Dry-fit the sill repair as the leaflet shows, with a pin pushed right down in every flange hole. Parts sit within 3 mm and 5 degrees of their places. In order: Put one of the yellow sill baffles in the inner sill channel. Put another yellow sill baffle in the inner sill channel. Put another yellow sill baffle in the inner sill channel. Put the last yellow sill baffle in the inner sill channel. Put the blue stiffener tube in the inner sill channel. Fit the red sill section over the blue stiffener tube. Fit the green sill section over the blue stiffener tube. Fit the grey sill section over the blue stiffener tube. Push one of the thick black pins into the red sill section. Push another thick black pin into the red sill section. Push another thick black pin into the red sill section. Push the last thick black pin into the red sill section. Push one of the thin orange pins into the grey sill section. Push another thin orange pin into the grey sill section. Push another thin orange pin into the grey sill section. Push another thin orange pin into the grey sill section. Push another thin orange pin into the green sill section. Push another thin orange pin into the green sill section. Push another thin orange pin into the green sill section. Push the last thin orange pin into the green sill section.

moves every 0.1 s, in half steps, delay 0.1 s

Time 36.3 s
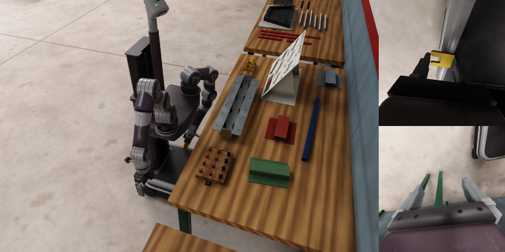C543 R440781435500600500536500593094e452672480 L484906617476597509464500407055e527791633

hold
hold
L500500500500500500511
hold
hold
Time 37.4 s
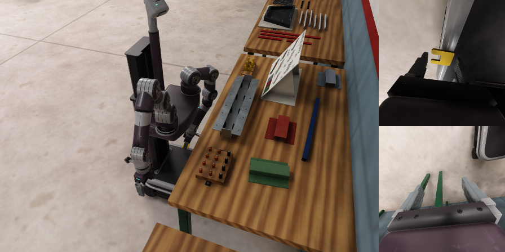C543 R440781435500600500536500593094e452672480 L484904617476597509464500407066e528789633

L495464511502490508500
L490486520505482518500
L488496519506474520500
L489496514506472520500
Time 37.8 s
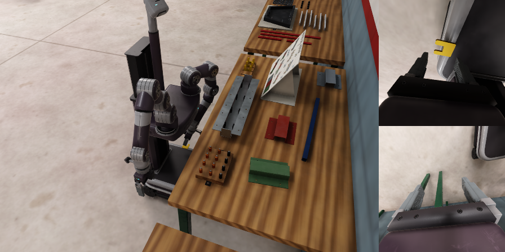C543 R440781435500600500536500593094e452672480 L483896619470595509471500404066e531783637

L487498509505470522500
L487498506502468523500
L485496505501468522500
L485496505501468522500
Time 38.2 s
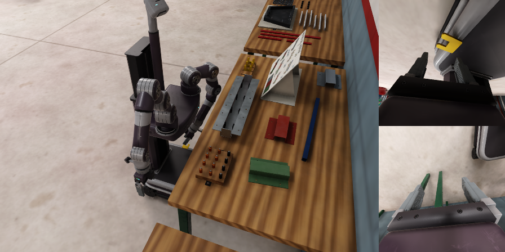C543 R440781435500600500536500593094e452672480 L481896621454589503493500400066e534784641

L485496502499466523500
L484496499498466522500
L484496495496466521500
L488498493494464520500
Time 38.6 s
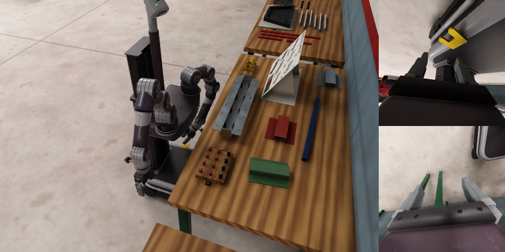C543 R440781435500600500536500593094e452672480 L477895622441579487521500402066e531788655

L500500496496464514500
L513500501498464506500
L518502505500462500500
L518504505500462500500
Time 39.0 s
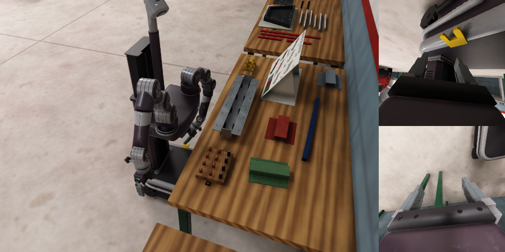C543 R440781435500600500536500593094e452672480 L477895621440574471544500410066e527789661

L519506507500462500500
L518508509500462500500
L516508512500462500500
L515510514500462500500
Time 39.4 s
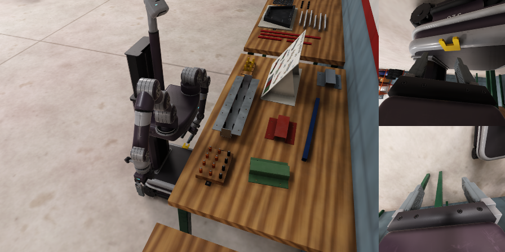C543 R440781435500600500536500593094e452672480 L481897622451574455567500426066e517788669

L513512513500460500500
L512514510499460502500
L510516499499460502500
L508516491502464501500
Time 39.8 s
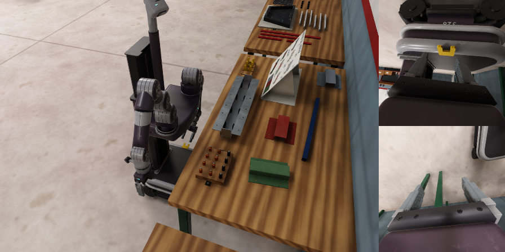C543 R440781435500600500536500593094e452672480 L484899625466574442586500449066e506789672

L505510492502478501500
L502504497500492500500
hold
hold
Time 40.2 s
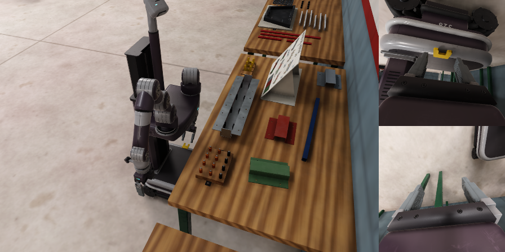C543 R440781435500600500536500593094e452672480 L485902624476574437594500465066e500791671

hold
L499518494500500500497
L497534489502500501493
L497534486
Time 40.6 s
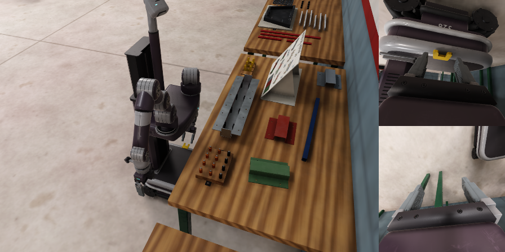C543 R440781435500600500536500593094e452672480 L485904623476574437594500465059e499792670

L496524491
L499512494
hold
hold
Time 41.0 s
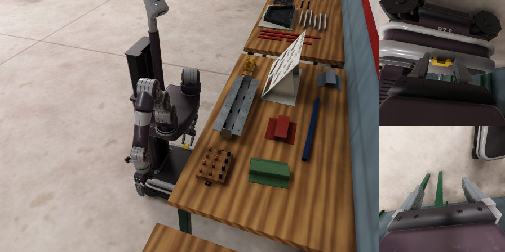C543 R440781435500600500536500593094e452672480 L484909621476574438594500465059e498797665

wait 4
L500500500500500500460
L500500500500500500460
L500500500500500500460
L500500500500500500490
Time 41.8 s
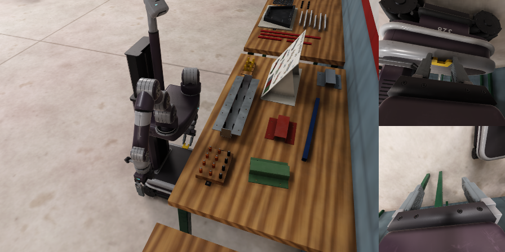C543 R440781435500600500536500593094e452672480 L484909621476575438594500465048e499797665

L500500500500500500490
L500500500500500500490
L500496500
L502484504
L504468509
L506460513
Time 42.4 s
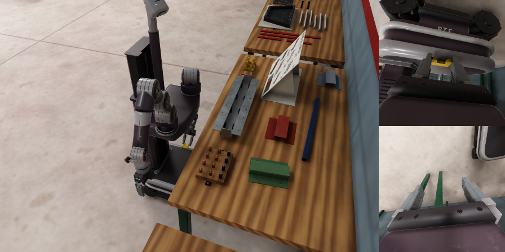C543 R440781435500600500536500593094e452672480 L484907622476575438594500465048e499796667

L508454517
L512444529
L518432539
L522428544
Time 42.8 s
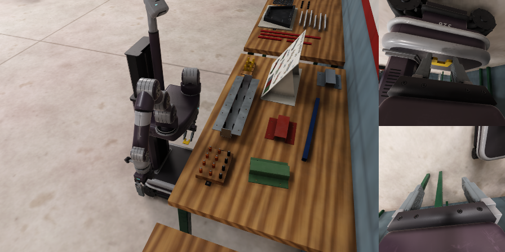C543 R440781435500600500536500593094e452672480 L486898626476575438594501465048e501786674

L523430545
L520440539
L515454528
L508474514
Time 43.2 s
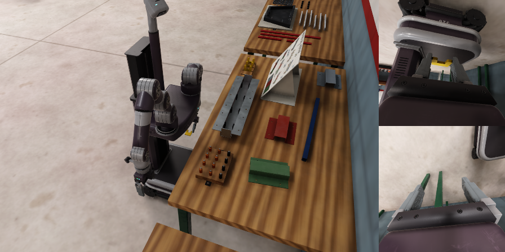C543 R440781435500600500536500593094e452672480 L491883635476575438593500464048e506771682

hold
hold
hold
hold
L492492521502516497500
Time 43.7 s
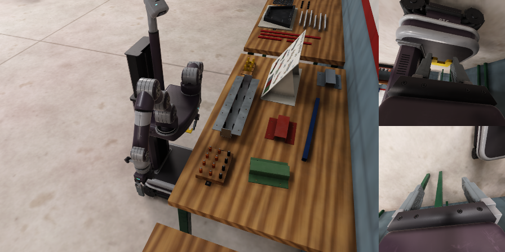C543 R440781435500600500536500593094e452672480 L492880637476574438594500465048e507768683

L482484543503532492500
L481478557504542490500
L481476564505548489500
L481474571506554487500
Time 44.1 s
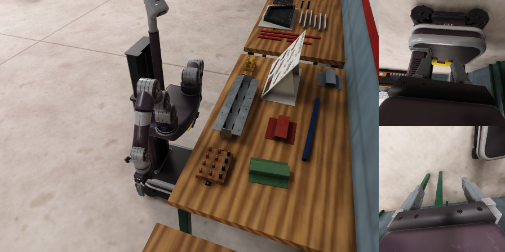C543 R440781435500600500536500593094e452672480 L489877645469577445585497447048e508764685

L485472580507558488500
L490468588506562490500
L497464595506564490500
L504460602507568488500
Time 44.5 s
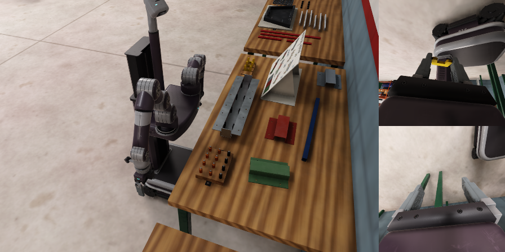C543 R440781435500600500536500593094e452672480 L485870664455583468550493413048e513751687

L514458606507572488500
L524454608509574489500
L533448608510576492500
L545442604510580492500
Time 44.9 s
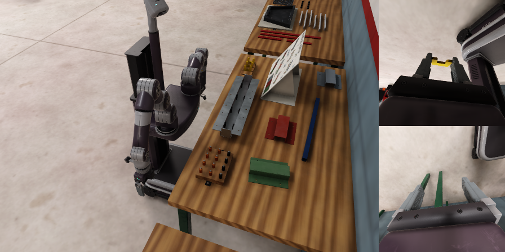C543 R440780435500600500536500593094e452672480 L488862684453588494505496400048e516742687

L559440601510580492500
Re501500498 L569436593509582494500e518438495
L578432587510582495500
L586430573512582496500
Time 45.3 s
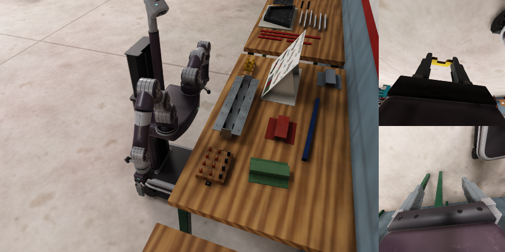C543 R440781435500600500536500593094e452672480 L500849706464589526447503415048e519728685

L594426561512582496500
L599424546511582497500
L600428530510582499500
L596440497500582500500
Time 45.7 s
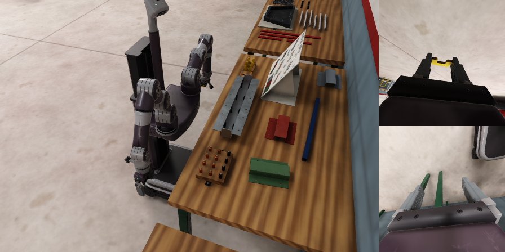C543 R440780435500600500536500593094e452671480 L519833719489587549409510461048e522715681

L587454463489578503500
L562464435479570508500
L537472419471558512500
L511474419468536513500
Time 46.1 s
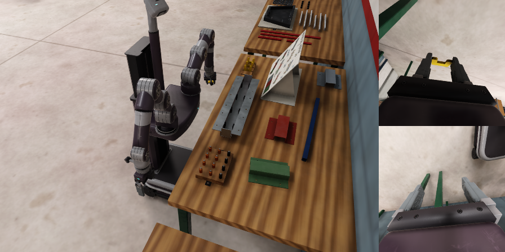C543 R440780435500600500536500593094e452671480 L537822713513589543402507516048e524703675

L495474426470516514500
L487474430473508513500
L485474434474504512500
L485474438475502513500
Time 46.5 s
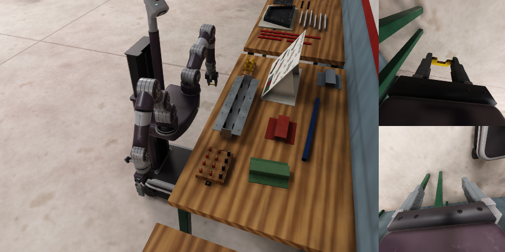C543 R440781435500600500536500593094e452671480 L538817697510597521406503533048e524693669

L485476441476502511500
L485476445480502509500
L486478451483502508500
L490486468487502506500
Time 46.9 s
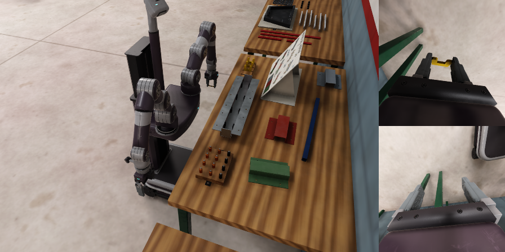C543 R440781435500600500536500593094e452671480 L535811685503600505406501535048e523687663

hold
L499500497
hold
hold
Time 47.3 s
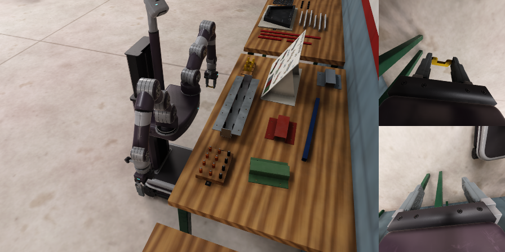C543 R440781435500600500536500593094e452671480 L534809681501600500407501536048e523685662

hold
R500498500 L500498500
R500494500 L500494500
R500488500e500488500 L500488500e502488501
R500482500e499480497 L500482500e503482502
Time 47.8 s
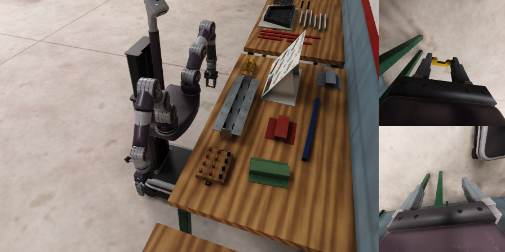C543 R440780435500600500536500593094e452671481 L534809681501600500407501536048e523685662

R500476500e499474497 L500476500e502476501
R500470500e501470498 L500468500e501470498
R501462498e500462500 L500462500e502462501
R500456500e500458500 L500456500e502458501
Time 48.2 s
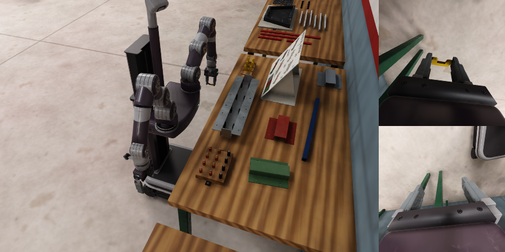C543 R440774435500600500536500593094e452666480 L533802681501600500407501536048e523680662

R500452500e501456503 L500452500e499454497
R500448500e501454506 L500446500e498450492
R500450500e501454506 L500450500e499452494
R500456500e500458500 L500456500e501458498
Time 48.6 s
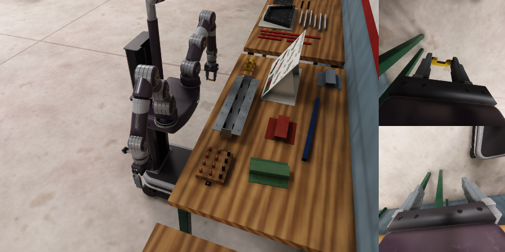C543 R440763435500600500536500593094e452656481 L533792681501600500407501536048e523670661

R500458500e500458500 L500458500e501458498
R500458500e500458500 L500456500e501458498
R501460498e501460498 L501460498e502460501
R501460498e501460498 L501460498e502460501
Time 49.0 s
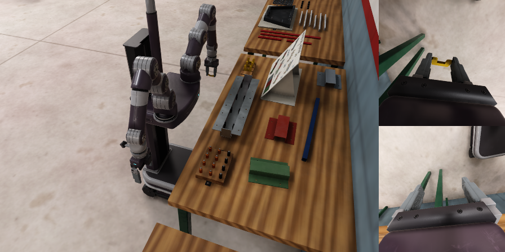C543 R440754435500600500536500593094e452647481 L533783681501600500407501536048e522660661

R500458500e500458500 L502458501e501458498
R500458500e500458500 L502458501e500458500
R500460500e500460500 L500460500e502460501
R500460500e500460500 L500460500e502460501
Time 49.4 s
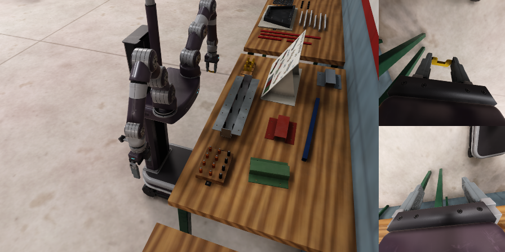C543 R440745435500600500536500593094e452638481 L534774681501600500407501536048e523652661

R500458500e500458500 L500458500e501458498
R501458498e500458500 L500458500e501458498
R501460498e500460500 L500458500e500460500
R500460500e500460500 L500458500e500460500
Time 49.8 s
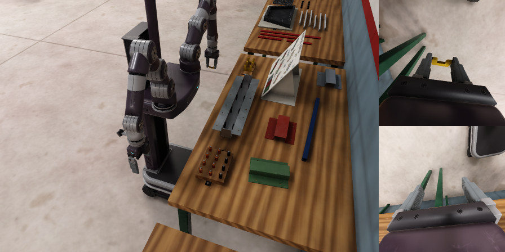C543 R440736435500600500536500593094e452629481 L534765681501600500407501536048e523643661

R500458500e500458500 L500460500e502460501
R500456500e500456500 L500456500e501458498
R502456501e500456500 L500456500e501456498
R500460500e500458500 L501458498e502458501
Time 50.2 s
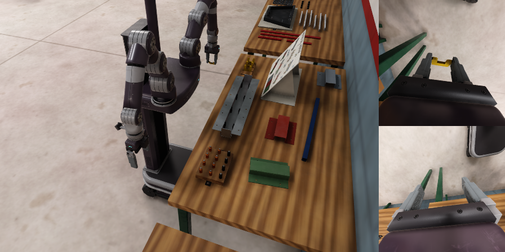C543 R440727435500600500536500593094e452620481 L534756681501600500407501536048e522634661

R501456498e500458500 L500456500e501458498
R500456500e500458500 L500456500e501458498
R500460500e500458500 L500458500e502460501
R500458500e500458500 L500458500e502460501
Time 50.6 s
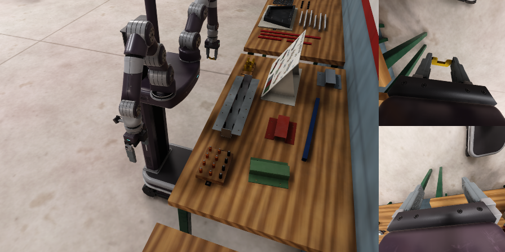C543 R440718435500600500536500593094e452611481 L534747681501600500407501536048e522625661

R500454500e502456501 L500456500e501456498
R500458500e500458500 L500458500e502458501
R501460498e500460500 L501458498e502460501
R501458498e500460500 L501458498e501458498
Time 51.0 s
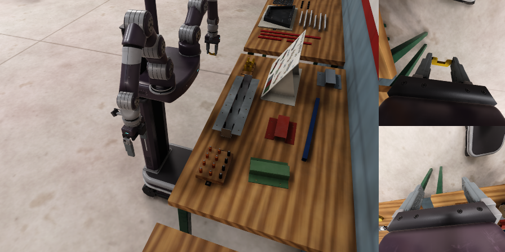C543 R440709435500600500536500593094e452602481 L533738681501600500407501536048e522616661

R500458500e500458500 L500458500e501460498
R500460500e500458500 L500458500e500460500
R500460500e500460500 L500460500e502460501
R500458500e500460500 L500460500e502460501
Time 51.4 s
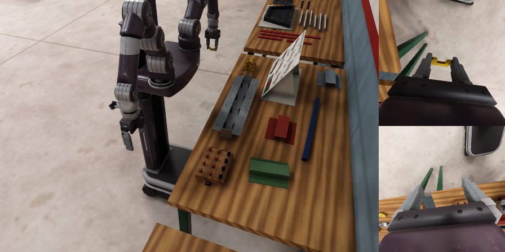C543 R440701435500600500536500593094e452593481 L533729681501600500407501536048e522607661

R502458501e500458500 L500460500e502460501
R500458500e500458500 L500458500e501458498
R501460498e500460500 L500458500e501460498
R501460498e500460500 L501458498e501460498
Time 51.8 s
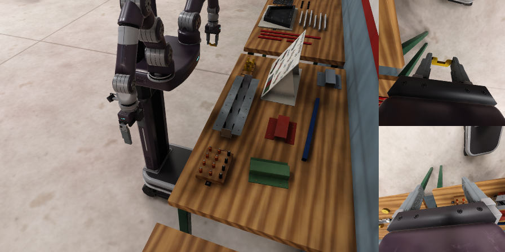C543 R440692435500600500536500593094e452585481 L533721681501600500407501536048e523598661

R500460500e500460500 L501460498e502460501
R500464500e499460497 L500464500e503464502
R500468500e499464494 L500470500e504468505
R500476500e499470494 L500474500e504474505
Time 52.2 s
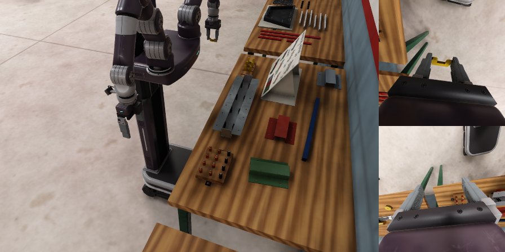C543 R440684435500600500536500593094e452576481 L534713681501600500407501536048e523590661

R500482500e499480497 L500482500e503482502
R500490500e500490500 L500488500e500490500
R501494498
hold
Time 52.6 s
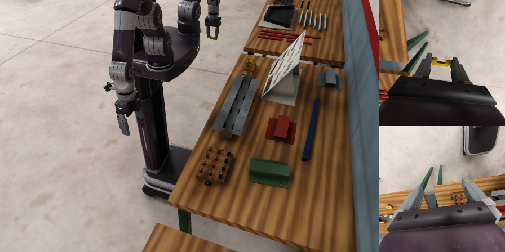C543 R440681435500600500536500593094e452572480 L533709681501600500407501536048e523586662

hold
L503494473496500502500
L503490443493500503500
L505492406490500505500
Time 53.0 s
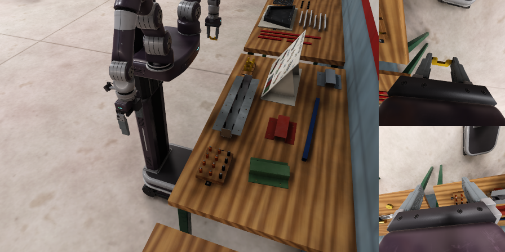C543 R440681435500600500536500593094e452572480 L534709677500600498407500536048e524585661

L507494377487500506500
Re500498500 L506496362484500507500e535492444
Re498498499 L505498361481500507500e533498436
R500500500 L505498361481500507500
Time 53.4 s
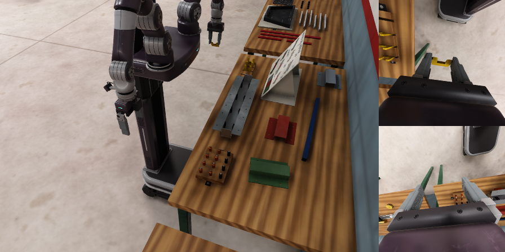C543 R440680435500600500536500593094e452571480 L535708651495599489407499536048e530582652

L504496363481500507500
L505496364480500506500
L506496362480500506500
L506496362481498504500
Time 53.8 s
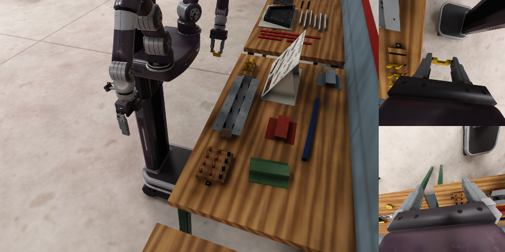C543 R440681435500600500536500593094e452571480 L536708618489596476407498536048e538583630

L506496362481498504500
L508496363481500504500
L510496364480500506500
L510496364480498506500
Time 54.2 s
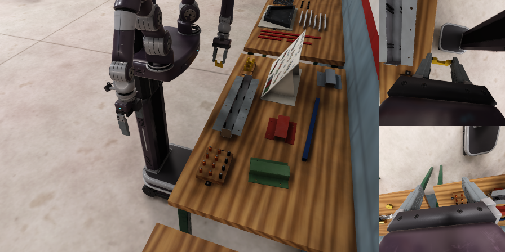C543 R440681435500600500536500593094e452571480 L538708591485593467407498536048e540585614

L510496364480498506500
L508496363480498506500
L508496363480500506500
L511494363480500506500e500520422
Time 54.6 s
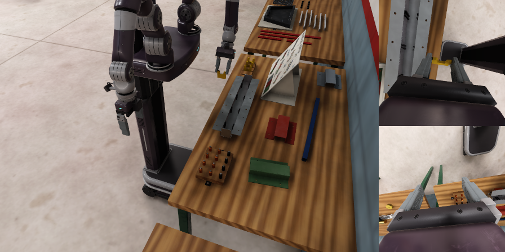C543 R440681435500600500536500593094e452571480 L539708562481587455407498536048e540588595

L511494363481498504500e497522425
L511496363482498505500e497528430
L511494363481498507500e496532431
L511492363480500506500
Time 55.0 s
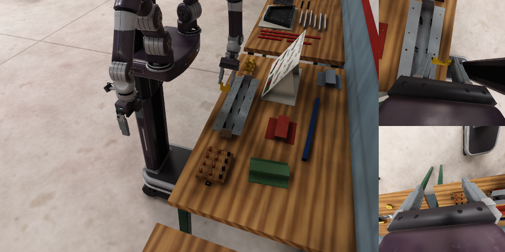C543 R440681435500600500536500593094e452571480 L541707528476580444407498536048e539595575

L511494363480500506500
L510494364480498506500
L508494370482498505500
L507494398486498503500
